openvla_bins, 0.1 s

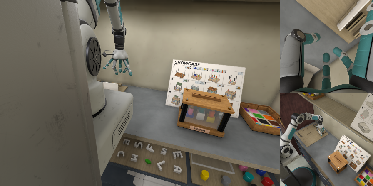R -135 -147 894, -5 89 46, 50 -37 78, 42, tips 0 -36 147, 111 -36 131, 15 21 147, -15 21 147, -113 -37 129. Base. Camera 486, 6 -89 -46

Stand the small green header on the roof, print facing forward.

112 123 140 129 116 122 42 128 131 128 128 128 128 129 130 129 127 130 129 128 128 128 128 128 128
